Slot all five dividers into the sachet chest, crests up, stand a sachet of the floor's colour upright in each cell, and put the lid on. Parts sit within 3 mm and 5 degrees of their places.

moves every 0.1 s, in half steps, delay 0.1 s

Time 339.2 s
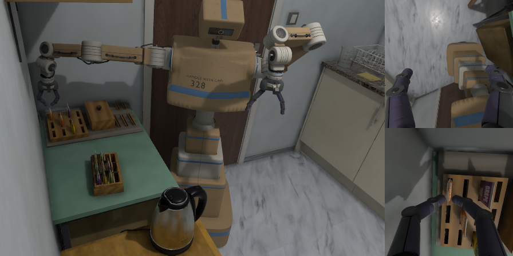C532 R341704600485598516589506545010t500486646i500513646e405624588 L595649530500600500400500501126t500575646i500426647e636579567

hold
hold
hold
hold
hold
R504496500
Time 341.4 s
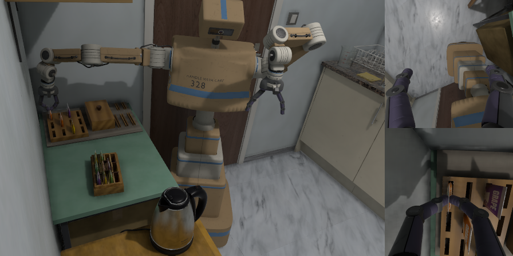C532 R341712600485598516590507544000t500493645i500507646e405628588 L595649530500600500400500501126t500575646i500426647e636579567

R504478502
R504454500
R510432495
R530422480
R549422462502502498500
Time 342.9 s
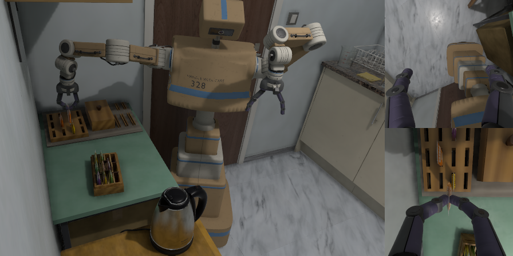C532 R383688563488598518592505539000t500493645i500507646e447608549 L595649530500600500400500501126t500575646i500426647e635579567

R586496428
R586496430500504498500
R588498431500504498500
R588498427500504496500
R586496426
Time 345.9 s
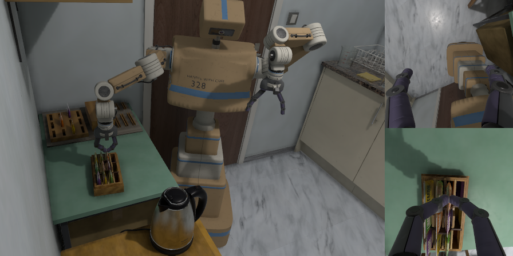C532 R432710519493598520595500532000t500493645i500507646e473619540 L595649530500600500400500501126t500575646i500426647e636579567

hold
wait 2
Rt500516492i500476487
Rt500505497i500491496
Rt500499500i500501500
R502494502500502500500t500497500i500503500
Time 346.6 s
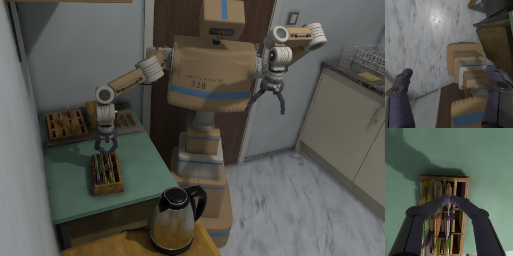C532 R432712519493598520595500532000t500492645i500508646e474619540 L595649530500600500400500501126t500575646i500426647e636579567

R502484502t500497500i500503500
R500474502
R500462504i500502500
R497458508t500498500i500502500
R474472526496498500500t500498501
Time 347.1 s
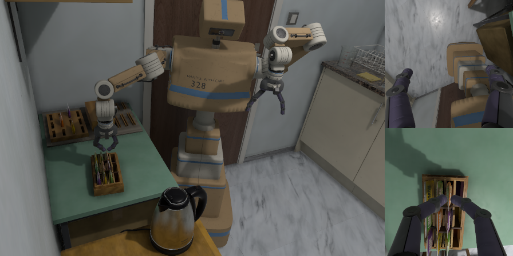C532 R432705519493598520595500531006t500489645i500511646e474615541 L595649530500600500400500501126t500575646i500426647e636579567

R446488548494496498500i500502501
R429498565492496497500
R418498574490496497500
R414498579490496497500
R416498580492496497500e429498510
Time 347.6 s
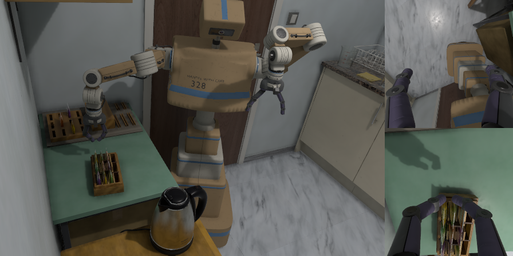C532 R413704535495599512594500535010t500487646i500513647e465614542 L595649530500600500400500501126t500575646i500426647e636579567

R418496580492496497500
R418496580490496497500
R418498580490496497500
R420498580490496497500
R421496580490496497500
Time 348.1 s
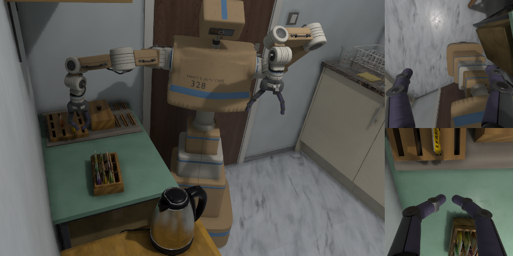C532 R391704556499600503592500538010t500487646i500513647e441614549 L595649530500600500400500501126t500575646i500426647e636579567

R421496580490496497500e407494563
R421496582490496497500e406488579
R421496582490496497500e411496587
R423496582492496497500
R427496581492496497500
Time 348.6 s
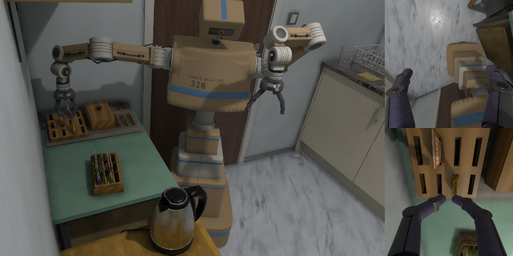C532 R369704577503600495591500542010t500487646i500513647e416614571 L595649530500600500400500501126t500575646i500426647e636579567

R441496566492496497500e442508598
R458498549494498500500e462506577
R480498527496500502500e483504539
hold
hold
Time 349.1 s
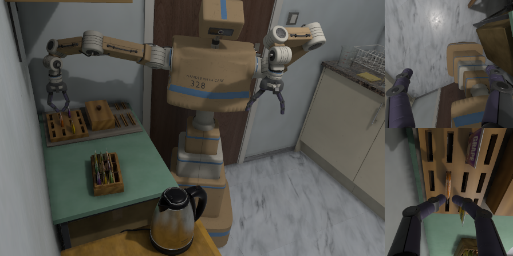C532 R359704587504599490590500543010t500487646i500513647e407615587 L595649530500600500400500501126t500575646i500426647e636579567

hold
R500512500t500505500i500494500
R500526500
R500530500t500505500i500494500
R500528500t500505500i500494500
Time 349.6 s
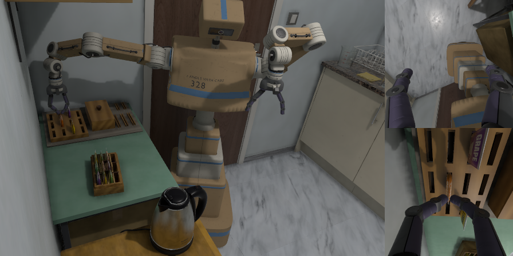C532 R359709587504599490590500543000t500492646i500508647e406618587 L595649530500600500400500501126t500575646i500426647e636579567

R502514500500500500500t500506498i500491496
Rt500514493i500478488
Rt500521487i500467478
R502498502t500522486i500466477
Rt500522487
hold
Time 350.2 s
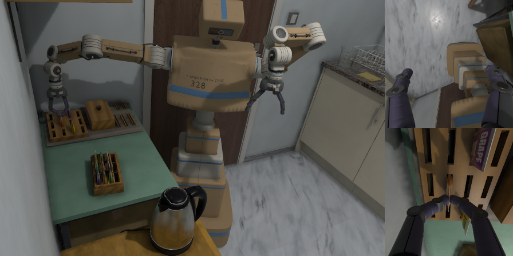C532 R359711587505599491590500543000t500494645i500507646e406619588 L595649530500600500400500501126t500575646i500426647e636579567

hold
hold
R502490502
R502478502
R504456500
R508436497
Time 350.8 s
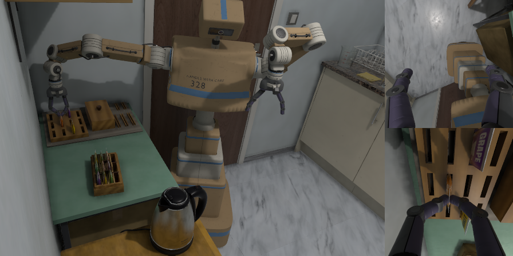C532 R359709587504599491590500543000t500494645i500507646e407617587 L595649530500600500400500501126t500575646i500426647e636579567

R524428474
R542432451498502498500e539440461
R557444434e548440454
R564452427498502496500e552454448
R566462425498502496500
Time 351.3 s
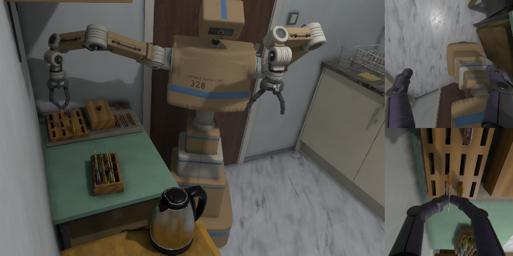C532 R368692575505599489591500542000t500494645i500507646e418602576 L595649530500600500400500501126t500575646i500426647e636579567

R568472423496504496500
R570482421
R572490421496502498500
R574496422496502498500
R572496423496504496500
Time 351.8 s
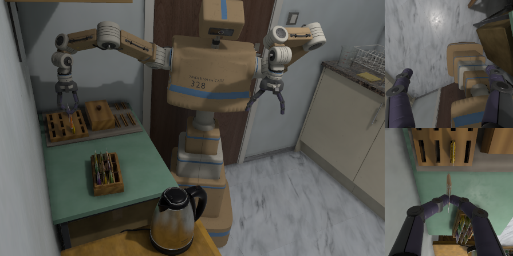C532 R386688553506599487592500540000t500494645i500507646e435597562 L595649530500600500400500501126t500575646i500426647e635579567

R572496423
R574496424498502498500
R578496422496502498500
R578496424496504498500
R576496426496504498500
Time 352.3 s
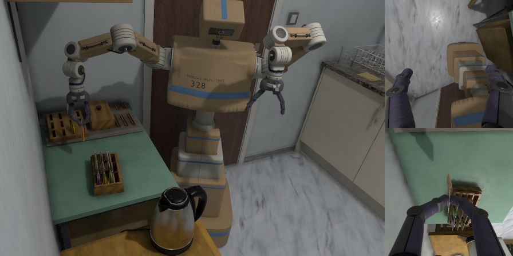C532 R406688532508598484593498537000t500494645i500507646e451595554 L595649530500600500400500501126t500575646i500426647e635579567

R576496426496502498500
R578494426496502498500
R580494426496502498500
R580496428496502498500
R580496430496504498500
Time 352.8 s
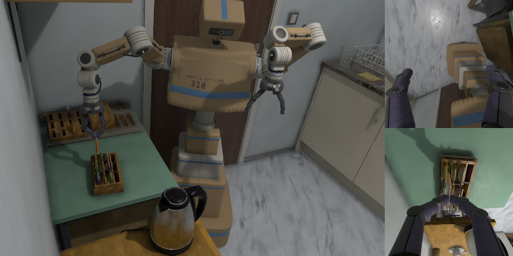C532 R427688511509598482594498535000t500494645i500507646e465596550 L595649530500600500400500501126t500575646i500426647e635579567

R580496430494504498500
R578496432494502498500
R565496445496502498500e525522486
R545496463e519522487
R525498482498500498500e509518491
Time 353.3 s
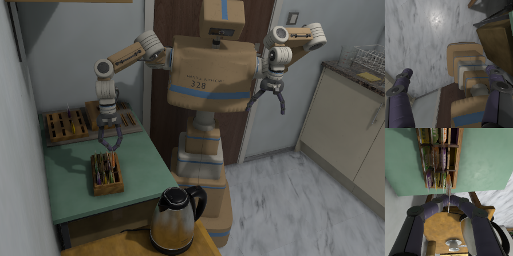C532 R446687494510597479595497532000t500494645i500507646e474600547 L595649530500600500400500501126t500575646i500426647e635579567

hold
hold
hold
hold
hold
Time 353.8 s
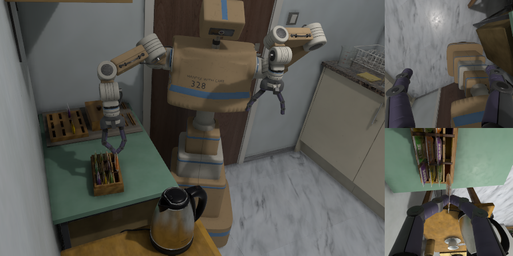C532 R448687492511597478595497532000t500494645i500507646e474600547 L595649530500600500400500501126t500575646i500426647e636579567

hold
R498498504
hold
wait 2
R500516502
R500536500500500498500
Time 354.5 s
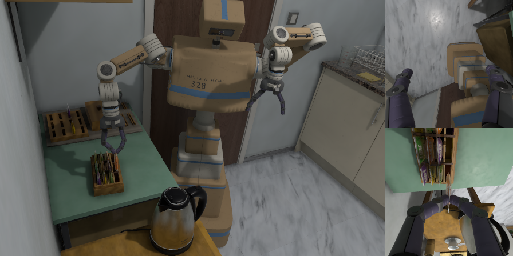C532 R447689492511597478595497532000t500494645i500507646e474601546 L595649530500600500400500501126t500575646i500426647e636579567

R500544500
R500542502
R502534502e503534486
R502524504e505530488
R502520506
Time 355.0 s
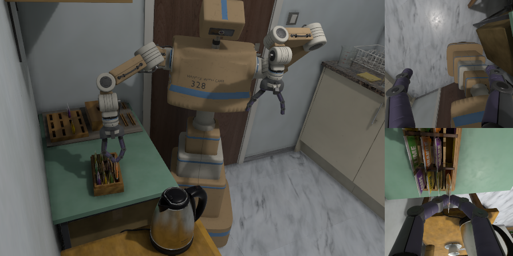C532 R447700492512597479594496532000t500494645i500507646e473609543 L595649530500600500400500501126t500575646i500426647e636579567

R500518506502500502500
R502518500508500503500
R505518492512500503500
R505524490514502505500
R505528490514502505500e483548489
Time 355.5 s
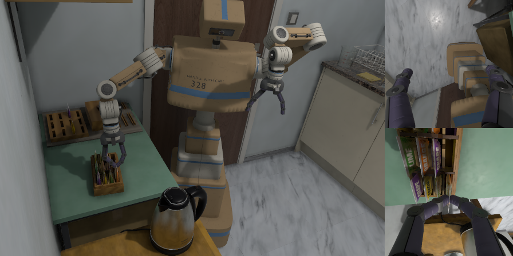C532 R447706491509599486595495532000t500494645i500507646e471614541 L595649530500600500400500501126t500575646i500426647e636579567

R504528494510500505500
R502526498
R502512500
hold
hold
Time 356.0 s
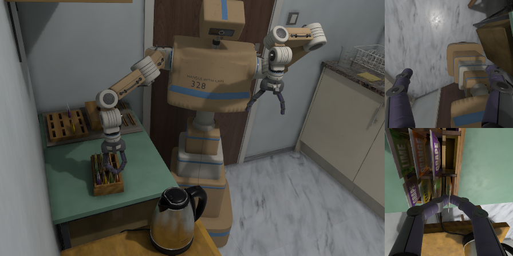C532 R448711490507599491595496531000t500494645i500507646e470621540 L595649530500600500400500501126t500575646i500426647e636579567

hold
hold
R502498504502500498500
R502496504502498498500
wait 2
R502498504500500498500
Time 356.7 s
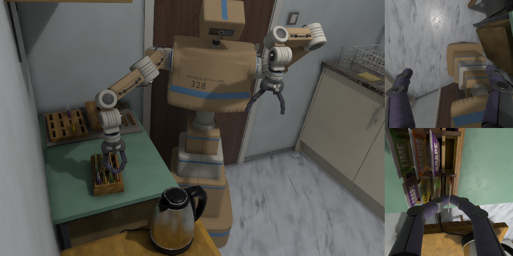C532 R448711490508599492595495532000t500494645i500507646e469621540 L595649530500600500400500501126t500575646i500426647e635579567

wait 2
R502500502t500516491i500473484
Rt500506498i500490496
R500498504t500499500i500501500
R500494504t500497500i500503500
R500486504t500495500i500504500
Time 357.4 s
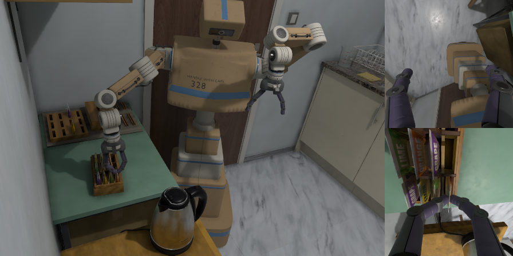C532 R448711490509599492594494532000t500492646i500509647e468621540 L595649530500600500400500501126t500575646i500426647e635579567

R502474504t500494500i500505499
R502462504t500496500i500504500
R497458508i500502500
R476472526502500502500
R450488548502498502500
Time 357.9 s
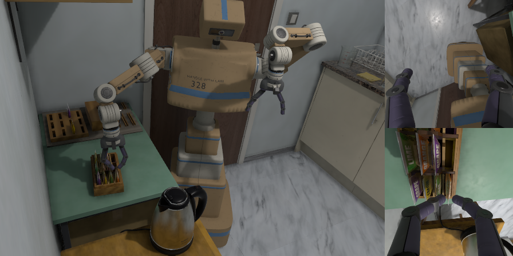C532 R448705490509599492595494532011t500486646i500513647e468617541 L595649530500600500400500501126t500575646i500426647e635579567

R433498565502496502500
R424498576502496502500
R422498580504496502500
R421496582504496502500e461492507
R423498582504496502500e461490509
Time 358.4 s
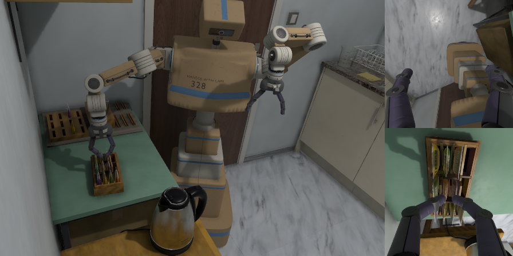C532 R428704509507600494594495535011t500486646i500513647e463613542 L595649530500600500400500501126t500575646i500426647e636579567

R427498583504496504500e459494509
R429498585504496504500
R431496583504496502500e451498514
R433498585504496502500e448494518
R433498585e450498518
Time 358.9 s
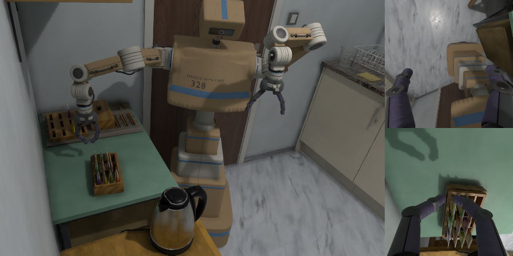C532 R408704531505600496592497538011t500486646i500513647e451611546 L595649530500600500400500501126t500575646i500426647e636579567

R433496589504496504500e448502520
R435496589504496504500e448510520
R439496589502496504500e446510524
R439498591502496504500
R441496592504496504500
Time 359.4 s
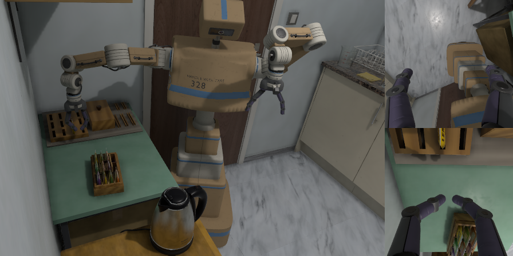C532 R390704554503600498591498542011t500486646i500513647e436613553 L595649530500600500400500501126t500575646i500426647e636579567

R443496590e445498542
R456496573502498502500e455490541
R470498552502498502500
R486496529502498502500
hold
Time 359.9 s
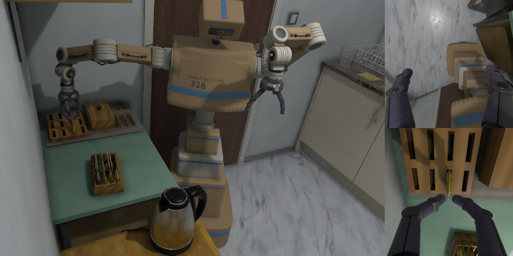C532 R378704573501600500590499544011t500486646i500513647e425612561 L595649530500600500400500501126t500575646i500426647e636579567

R502496502
hold
hold
hold
hold
R504496500
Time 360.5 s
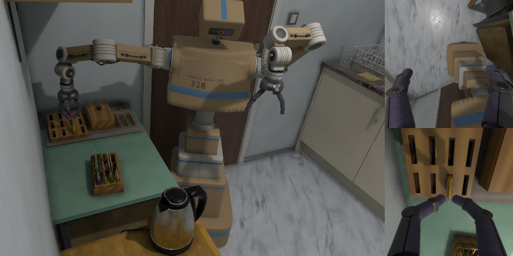C532 R377704573500600501590499544011t500486646i500513647e425612561 L595649530500600500400500501126t500575646i500426647e636579567

hold
hold
hold
R502512504500502502500t500504500i500495500
R504528506498506502500
R504534504t500504500i500495500
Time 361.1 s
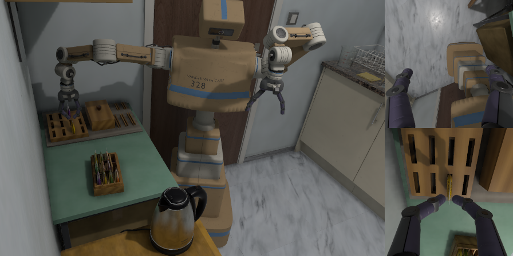C532 R378706573500600501590500543007t500488646i500512647e425614560 L595649530500600500400500501126t500575646i500426647e636579567

R504528502t500504501i500494500
R502514502t500504501i500495500
Rt500501500i500498499
Rt500509495i500486493
Rt500517490i500474485
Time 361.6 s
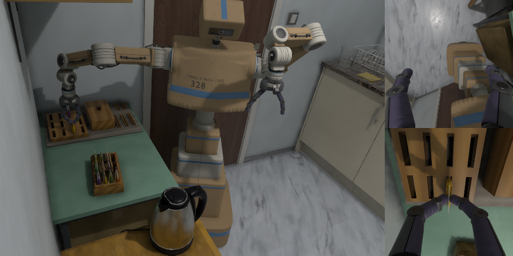C532 R378711574500600500591500542001t500491647i500508647e424617560 L595649530500600500400500501126t500575646i500426647e636579567

Rt500523486i500467478
Rt500521487
Rt500521487
Rt500521488
R502488502
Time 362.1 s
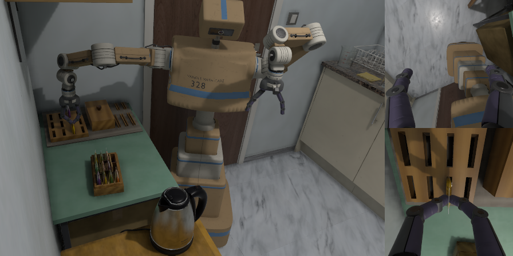C532 R378711574500600500591500542000t500493645i500506646e424617560 L595649530500600500400500501126t500575646i500426647e636579567

R502478502
R504458500
R506440496
R520436471498502498500
R536446445498504498500
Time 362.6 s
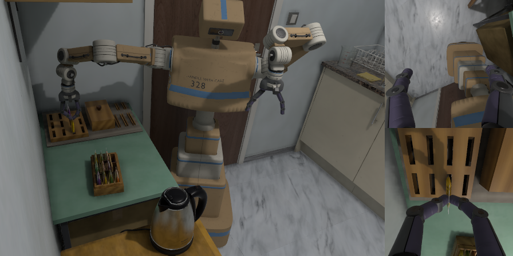C532 R379702573500600500591501541000t500493645i500506646e428610560 L595649530500600500400500501126t500575646i500426647e636579567

R550460426498504498500
R559472418496502496500
R563478417496502496500
R564478421496504496500
R568478421496504496500
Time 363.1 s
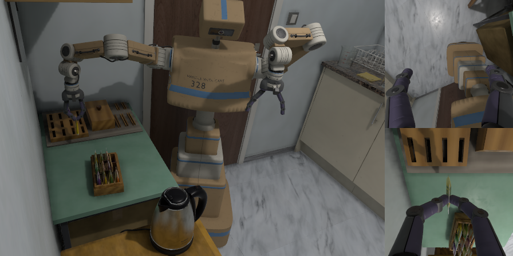C532 R392694552502600497592499539000t500493645i500506646e443604552 L595649530500600500400500501126t500575646i500426647e635579567

R572478421494504498500
R574478426494504498500
R576478428
R576482432496502496500
R577486434494504496500
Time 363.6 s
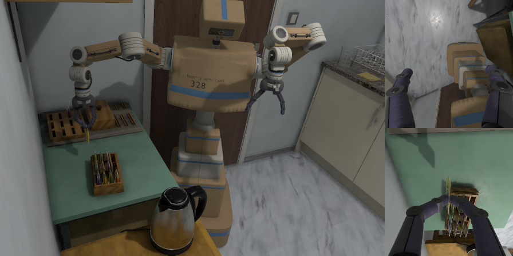C532 R412689531504600494593498536000t500493645i500506646e459599549 L595649530500600500400500501126t500575646i500426647e635579567

R581490436494504496500
R585492436
R587494441496502498500
R582496446494504498500
R570496457
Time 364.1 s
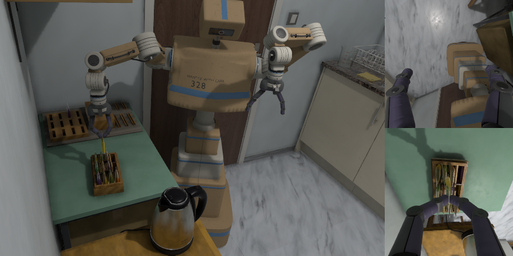C532 R434688513506599490594497533000t500493645i500506646e474599547 L595649530500600500400500501126t500575646i500426647e635579567

R548496472496502498500
R527496486
R510496497498500498500
Re490496501
hold
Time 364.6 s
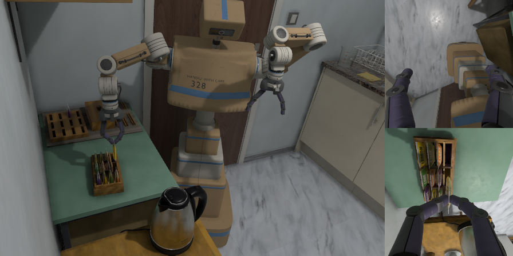C532 R443687507508599488595497532000t500493645i500506646e477598548 L595649530500600500400500501126t500575646i500426647e636579567

hold
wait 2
R500498504
hold
R500498504
hold
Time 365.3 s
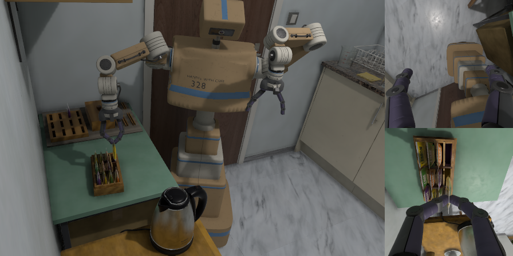C532 R442687508508599488595496532000t500493645i500506646e477598548 L595649530500600500400500501126t500575646i500426647e636579567

hold
R500518502
R500538502500500498500
R500546502
R500542502
R500534502
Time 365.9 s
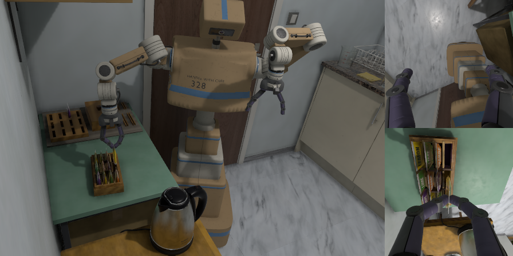C532 R442696508509599488595495532000t500493645i500506646e476603545 L595649530500600500400500501126t500575646i500426647e636579567

R502524502
R502520504502500500500
R500518506504500502500
R500516502508500505500
R504518494510500505500
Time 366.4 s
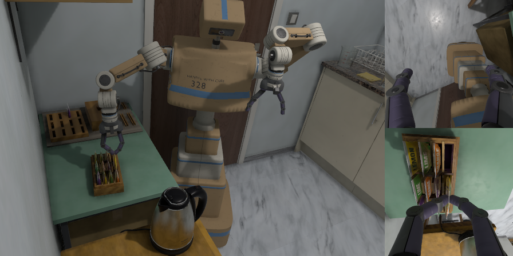C532 R442703508508599490595496532000t500493645i500506646e476608543 L595649530500600500400500501126t500575646i500426647e636579567

R505524488512500505500
R505530490514500505500
R502530494510500503500
R502524498506500502500
R502512500
